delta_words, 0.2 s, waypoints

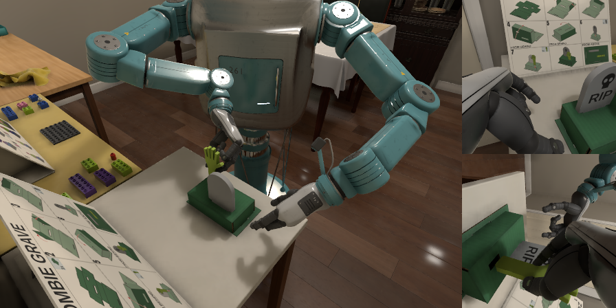R -45 459 527, -49 64 -59, 77 0 -64, 9, tips 16 30 124, 15 64 125, 7 45 63. L 72 491 400, -52 74 42, 63 0 77, 44, tips 15 -6 124, 15 -87 125, 6 -44 74. Base. Camera 1337, -1 62 78, 100 1 0

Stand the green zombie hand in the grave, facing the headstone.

R down 1 away 2 tipnear 1 ccw 1 close 9t501510497i502488496m500500500 L right 0 open 1t500500500i500500500m500500500 B500500500
